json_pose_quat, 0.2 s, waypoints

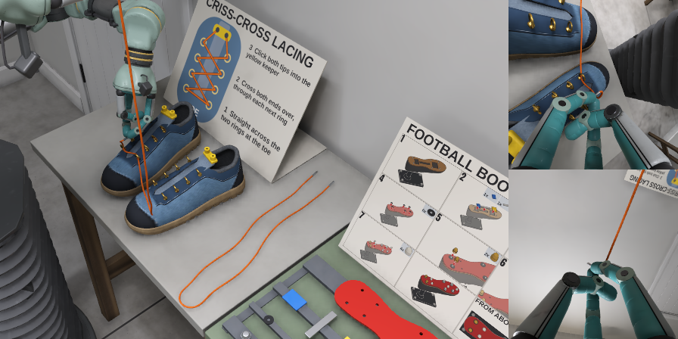R 473 -269 674, 89 42 -19, -37 90 25, 7, tips 0 24 111, 4 2 145, -5 2 145. L 459 107 117, -30 -41 -86, -73 -48 48, 9, tips 0 -28 102, 4 -1 145, -5 -1 145. Base. Camera 460 -954 1000, 18 69 -70, 97 -26 0
{"right": {"position": [0.473, -0.269, 0.674], "rotation": [0.599, -0.071, 0.768, 0.217], "gripper": 0.007, "thumb": [0.000, 0.024, 0.111], "index": [0.004, 0.002, 0.145], "middle": [-0.005, 0.002, 0.145]}, "left": {"position": [0.459, 0.107, 0.117], "rotation": [0.260, 0.860, -0.436, -0.042], "gripper": 0.009, "thumb": [0.000, -0.028, 0.102], "index": [0.004, -0.001, 0.145], "middle": [-0.005, -0.001, 0.145]}, "base": [0.000, 0.000, 0.000]}

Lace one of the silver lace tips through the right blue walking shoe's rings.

{"right": {"position": [0.475, -0.224, 0.656], "rotation": [0.586, -0.106, 0.766, 0.244], "gripper": 0.013, "index": [-0.011, 0.000, 0.136], "middle": [0.009, 0.001, 0.137]}, "left": {"position": [0.459, 0.107, 0.118], "rotation": [0.260, 0.860, -0.436, -0.041], "gripper": 0.020, "index": [-0.012, 0.001, 0.135], "middle": [0.013, 0.002, 0.134]}}
